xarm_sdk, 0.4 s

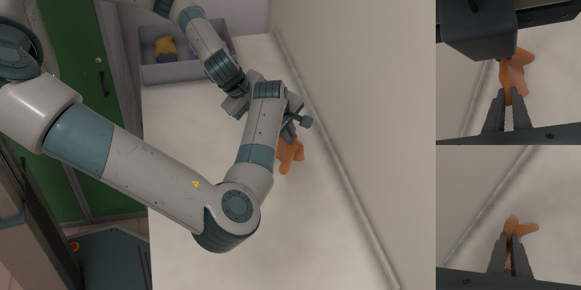R 683 -140 186, 41 24 -88, -79 -39 -47, 9. L 648 -65 187, 53 -4 -85, -79 -38 -47, 13. Base. Camera 258 -855 1029, 20 65 -73, 95 -30 -1
right.set_servo_cartesian([683.2, -139.5, 186.0, -151.8, 1.5, -62.8])
right.set_gripper_position(59)
left.set_servo_cartesian([648.1, -64.9, 186.9, -150.7, -13.7, -72.0])
left.set_gripper_position(83)
base.move(0.0, 0.0, 0.0)

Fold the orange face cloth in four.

right.set_servo_cartesian([681.8, -139.5, 185.3, -142.8, 1.3, -79.5])
right.set_gripper_position(30)
left.set_servo_cartesian([669.6, -56.7, 185.8, -142.1, -12.6, -90.5])
left.set_gripper_position(44)
base.move(0.0, -0.1, 0.0)
